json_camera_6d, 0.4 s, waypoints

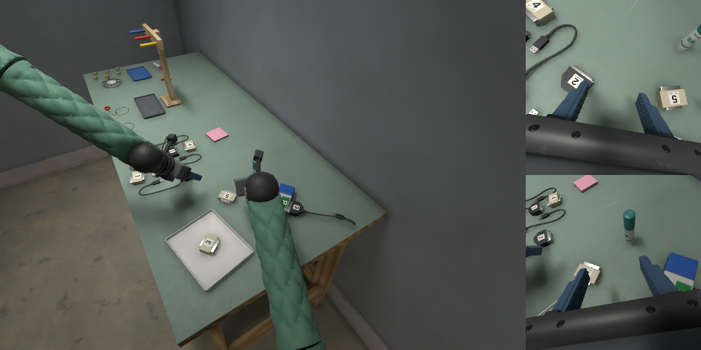R -41 21 866, -18 -7 98, 97 -18 16, 74. L -257 -7 947, 35 20 91, 82 39 -41, 70. Camera 748, 2 -71 -71
{"right": {"position": [-0.041, 0.021, 0.866], "rotation": [-0.161, -0.982, -0.098, 0.971, -0.176, 0.163], "gripper": 0.074}, "left": {"position": [-0.257, -0.007, 0.947], "rotation": [0.443, -0.896, 0.027, 0.824, 0.395, -0.406], "gripper": 0.070}}

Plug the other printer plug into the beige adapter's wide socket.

{"right": {"position": [-0.122, 0.043, 0.896], "rotation": [0.153, -0.974, -0.166, 0.971, 0.180, -0.158], "gripper": 0.074}, "left": {"position": [-0.406, -0.050, 0.988], "rotation": [0.567, -0.797, -0.207, 0.597, 0.571, -0.563], "gripper": 0.070}}
